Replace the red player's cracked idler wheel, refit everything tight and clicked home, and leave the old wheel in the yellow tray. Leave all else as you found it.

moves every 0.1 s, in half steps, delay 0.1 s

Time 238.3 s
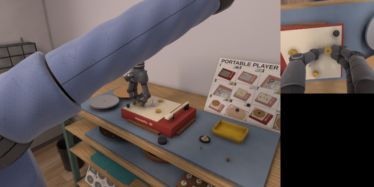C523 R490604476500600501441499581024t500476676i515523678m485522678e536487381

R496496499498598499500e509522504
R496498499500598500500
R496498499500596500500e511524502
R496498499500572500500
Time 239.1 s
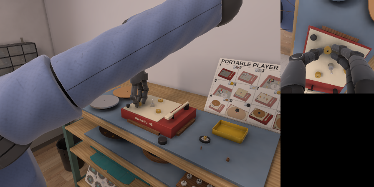C523 R489604476500600500542500591024t500476676i515523678m485522678e539493382

R497498498500498500500t500504500i500494500m500495500e496490499
R496498499500496500500e491480499
R496498499500494500500t500504500e491480499
R498498499500492500500t500501500i500498499m500499500e491482499
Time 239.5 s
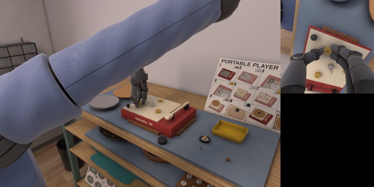C523 R489604476500600500540500592017t500479677i515518679m485519678e538491382

R498498499500484500500t500503498i500497498m500498499e494488498
R498498499500470500500t500505498i500495498m500497499
R500498500500442500500t500503499i500497499m500499499
R500498500501414498500m500499499e494484498
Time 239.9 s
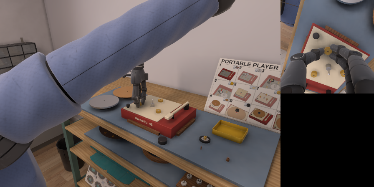C523 R489605476500600500523500597015t500480676i515517678m485517678e536487382

R500496500503404499500t500504499i500497499m500499499
R499496502502402501500t500505498i500496499m500498499e492482497
R499498502500404500500t500506497i500495498m500498499
R497498501500406500500t500507497i500494498m500497499
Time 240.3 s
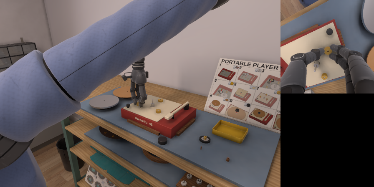C523 R490604476500600501453499588015t500480676i515518678m485517677e535483381

R497498501500410500500
R497498501500410500500t500506498i500494498
R497496501501406498500
R497496501501402498500
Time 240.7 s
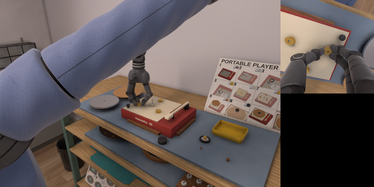C523 R490605476499600500408499539014t500481675i515517678m485516676e533480382

R497498501500402500500e486480503
R497498501500402500500
R497496501500402500500e486478503
R496498499502402501500
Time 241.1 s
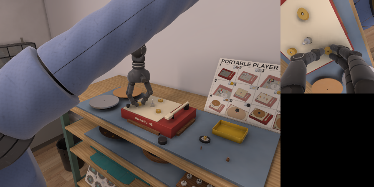C523 R490605477500600500405500467014t500481675i515517678m485516677e530475382

R496498499502402501500e482478505
R496498499500404500500
R496498499501402498500
R496498499500402500500e478476507
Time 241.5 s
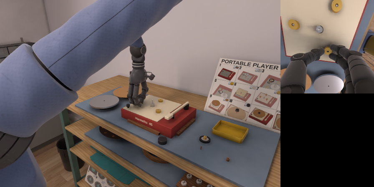C523 R490605477499600500451499413014t500480675i515517678m485516677e525470383

R496498499500402500500
R496498499500402500500e477476506
R497498498502400501500
R497498498502400501500e477476506
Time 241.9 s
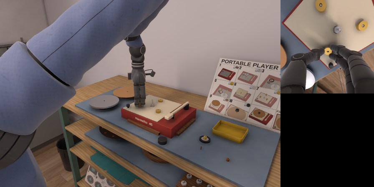C523 R489604477500600499523499403014t500480675i515517678m485516677e520464385

R497498498500402500500
R497498498501400498500
R496498499502398501500e471476507
R497498498502396501500
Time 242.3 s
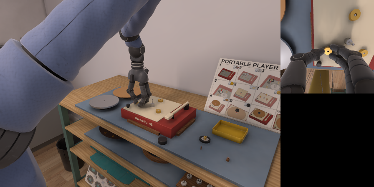C523 R489605477500600499583499444014t500480675i515517677m485516676e514458386

R497498498500396500500
R498498499500398500500e471476511
R498498499502410501500
R498498499502448501500
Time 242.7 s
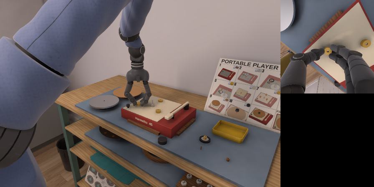C523 R489604476500600499599500516014t500480675i515517677m485516676e507452387

R497498501500484500500
Rt500505499i500495499m500500501
Rt500504499i500496499
Rt500503499i500497499
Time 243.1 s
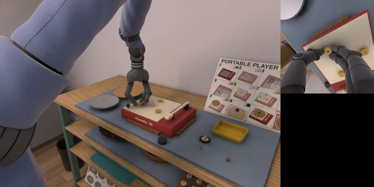C523 R489604476500600499595500531014t500480676i515517678m485517677e505450387

R497498501501502498500t500501499i500499499m500499499e513512499
R497498501501516498500t500499500i500501500m500500499e536530493
R497496501500554500500t500498500i500502500m500502499e561552488
R499496502500586500500
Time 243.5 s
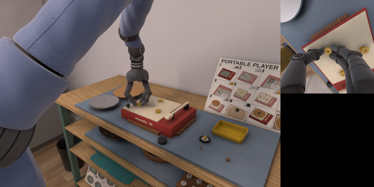C523 R489604476501600500598499521016t500479676i515518678m485518677e508453386

R499498502500600500500
R496496502498602499500
R496496502498602499500e526532501
R497498501500600500500i500502500
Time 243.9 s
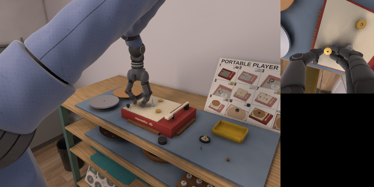C523 R489604477500600499586500450019t500478676i515519678m485519677e518461385

R500498500500600500500m500501501e527532496
R500498500498602499500i500502500
R499498502498602499500t500499500m500502501
R497498501500598500500i500501500e524530497
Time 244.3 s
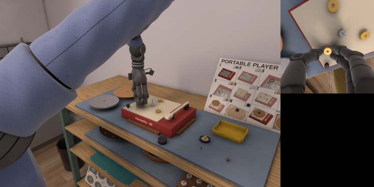C523 R490604477500600499528499404021t500478676i515521678m485520677e523467384

R498498499500596500500
R498496499498596499500i500501500m500502500
R498500499498598499500e520530499
R500498500500598500500
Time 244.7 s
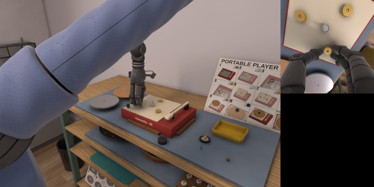C523 R490604477499600500457499410023t500477676i515522678m485521678e528474383

R498498499500596500500e519528496
R499498497498596499500
R497496498498596499500
R497498498500598500500e516526498
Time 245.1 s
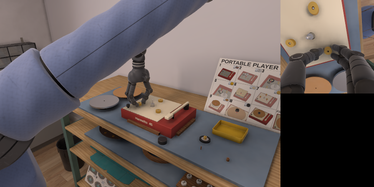C523 R490604477500600500408500461023t500477676i515522678m485522678e532479382

R498498499500596500500t500499500
R497498498498596499500
R497498498498596499500e513526502
R497498498500598500500
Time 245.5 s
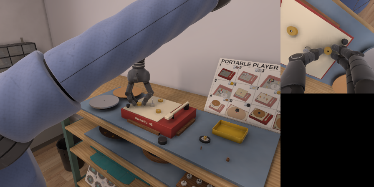C523 R490604476500600500405500532024t500476676i515522678m485522678e535484382

R496496499500598500500e513522499
R497498498500596500500
R496498499500596500500e509522501
R496500499500596500500
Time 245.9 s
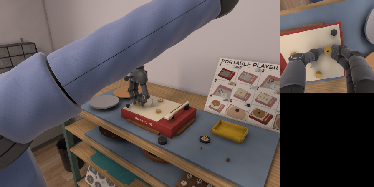C523 R490604476500600501450499587024t500476676i515522678m485522678e537488381

R496498499498598499500e509522504
R496496499498598499500
R494496501500596500500e508520503
R494498501500566500500
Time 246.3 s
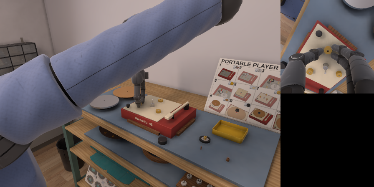C523 R489604476501600500521500598024t500476676i515522678m485522678e539493382

R498498499500528500500
R497498501
R497498501500500500500
Ri500499500
Rt500503500i500495500m500496500e498496499
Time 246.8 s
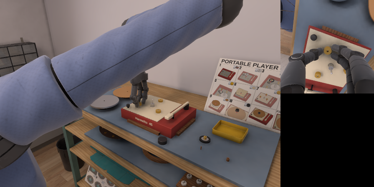C523 R489604476500600500541500591024t500476676i515522678m485522678e540494382

R497498498500498500500e494486498
R497498498500496500500i500495500e496488499
R497500501500494500500t500503501m500496501
R497500501500486500500t500503501i500501500
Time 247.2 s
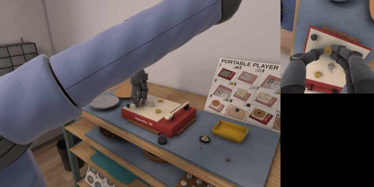C523 R489604476500600500540500592018t500478676i515519678m485519678e539492382

R498498499500474500500t500501500i500498500m500499500
R498498499501450498500t500503498i500496499m500499499
R500498500501422498500i500496499e495486497
R499498502500408500500t500503498m500499499
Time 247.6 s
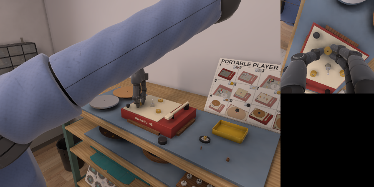C523 R490604476500600500519500598016t500479677i515518678m485517678e538491382

R497498501500404500500t500504498i500496498m500499499e492484497
R498498499500404500500t500505498i500495498m500498499
R498496499500404500500t500506498e492482497
R499496502500404500500t500506498i500494498m500497499
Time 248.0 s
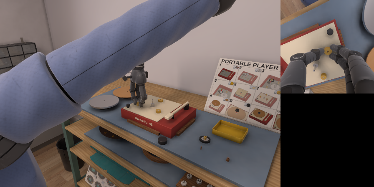C523 R490605476500600501451500587015t500480675i515517678m485517677e536487382

R499498502500404500500e490480501
R497496501502404501500t500506498m500496499
R497496501500404500500e487478501
R497498501500404500500i500494498
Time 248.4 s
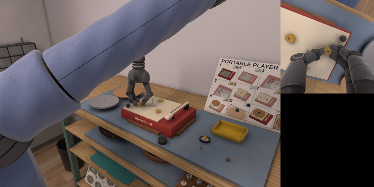C523 R490605476499600501406499533014t500480675i515517678m485517677e534482382

R496496502501402498500t500506498e485478504
R497498501502402501500
R497498501500404500500i500494498e485478504
R497498501500404500500
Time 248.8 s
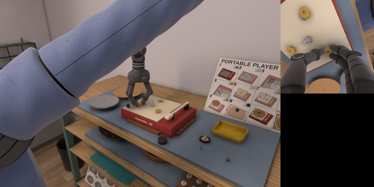C523 R490605477499600500407499463014t500480676i515517678m485517677e531477382

R494498501501404498500e482476505
R496498499503402499500
R496496499502400501500e479476505
R496498499500400500500
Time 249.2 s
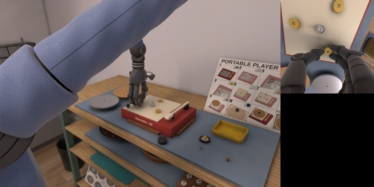C523 R490605477500600500455500411014t500480676i515517678m485517677e527471383

R496498499500400500500
R496498499500398500500e478476507
R496498499500400500500
R494498498503400499500e475474505
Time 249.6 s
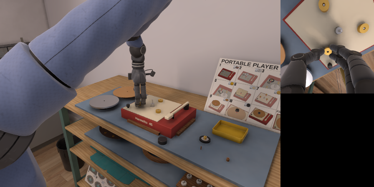C523 R490605477499600499529499404014t500480676i515516678m485517677e521465385

R497498498502400501500
R497496498500400500500
R497498498500398500500e473476508
R497498498502398501500
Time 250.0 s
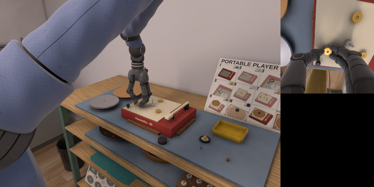C523 R489604477500600499586499449014t500480676i515516678m485516677e515459386

R497498498502400501500
R497498498502400501500e470476509
R497498498500418500500
R496498499500456500500
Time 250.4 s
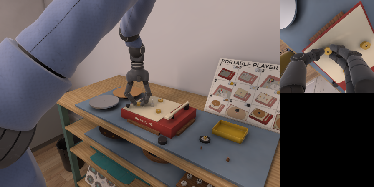C523 R489604476500600500598500522014t500480676i515516677m485516677e509453386

hold
R498498499
hold
hold
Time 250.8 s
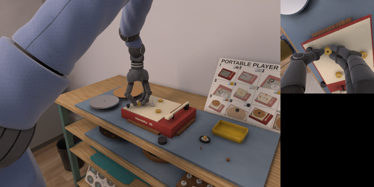C523 R489604476500600500591500541014t500480676i515516677m485517677e507451387

R497496501e516514498
R497494501e524520497
R498494499e522520496
R497492501e522518496
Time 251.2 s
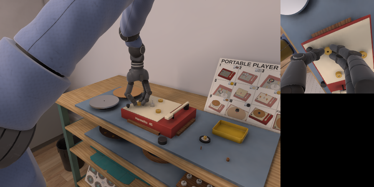C523 R489604476500600500591500540014t500480676i515516678m485517677e509453386

R496490499e521518495
R497486501e519514493
R497484501i500496499e519514493
R498484499e516512494
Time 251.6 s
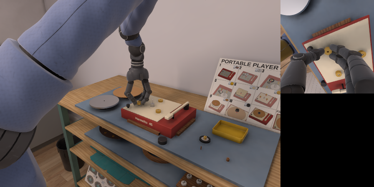C523 R489603476500600500592500540014t500480676i515516678m485517677e513456384

Re508510498
hold
hold
hold
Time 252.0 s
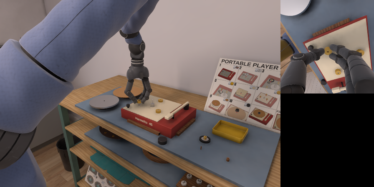C523 R489601476500600500592500540014t500480676i515517678m485517678e515457383

R501480506501504498500t500504499i500497499m500498500
R512466515501512498500
R533468534500532500500m500498499
R554480556500550500500e524540526
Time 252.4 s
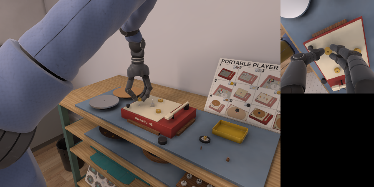C523 R491597478501600500593499537015t500480676i515517678m485517678e514456382

R570492571500562500500e535564538
R577498579498568499500t500505498i500496499m500497499e529568546
R577502579498570499500t500506498i500495499m500496499e529578553
R576506578499570497500i500495498e522576556
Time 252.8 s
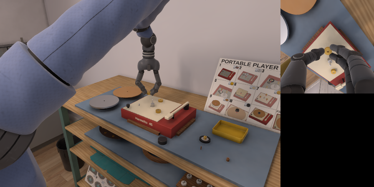C523 R505595492500600499600500494014t500480676i515517678m485517678e519466389

R573524574501566498500e510572560
R567542569502562497500
R551562554501548496500
R533572534501532496500
